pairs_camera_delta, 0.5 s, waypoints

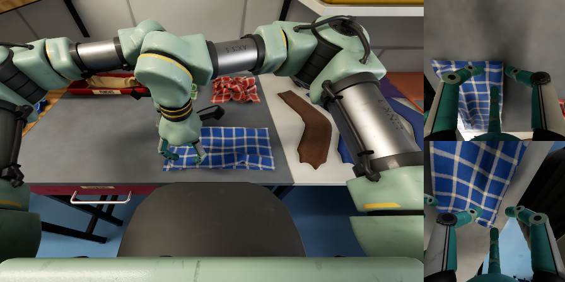R -67 31 428, 0 60 80, -15 79 -59, 46, tips 0 -32 146, 27 15 146, -27 15 146. L -122 -55 523, 0 62 78, -48 -69 55, 44, tips 0 30 146, 26 -15 147, -26 -15 147. Base. Head 0 52. Camera 1207, 0 -62 -79

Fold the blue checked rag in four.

R: position x=-38 y=+7 z=+12 rotation rx=+0.2 ry=-1.7 rz=-2.2 grip=+2 thumb thumb_x=+0 thumb_y=+1 thumb_z=+0 index index_x=+1 index_y=+0 index_z=+0 middle middle_x=-1 middle_y=+0 middle_z=+0 | L: position x=+3 y=+1 z=+1 rotation rx=+0.4 ry=-0.3 rz=-0.5 grip=-1 thumb thumb_x=+0 thumb_y=+0 thumb_z=+0 index index_x=+0 index_y=+0 index_z=+0 middle middle_x=-1 middle_y=+0 middle_z=+0 | base forward=+0 left=+0 turn_left=+0.0
